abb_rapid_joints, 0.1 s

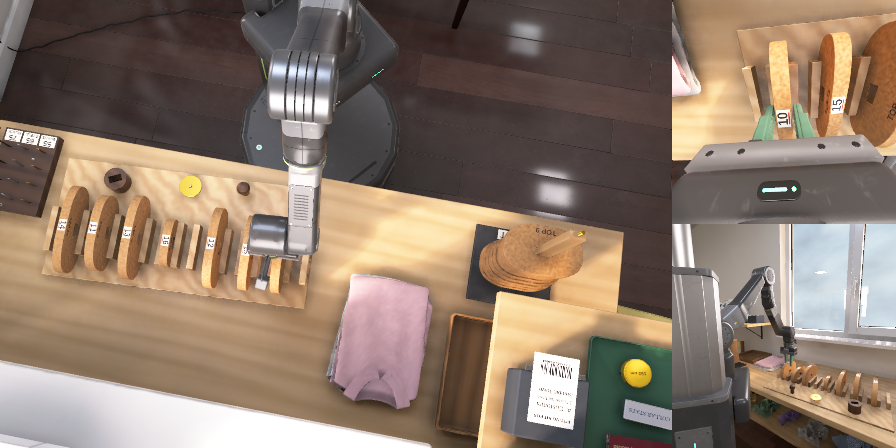R joints 45 56 89 0 35 1, 364 -392 108, 0 1 -100, -72 -69 0, 26. Torso joints 533. Base. Camera 623 -439 1478, -16 14 -98, 62 78 1
MoveAbsJ [44.7,55.7,89.5,0.1,35.1,1.3], vmax, fine, tool0;
g_MoveTo 26.0;
Set_torso [532.5];
Set_base [0.0,0.0,0.0];

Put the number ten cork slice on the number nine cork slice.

g_MoveTo 0.0;
Set_base [-0.1,-0.1,0.0];
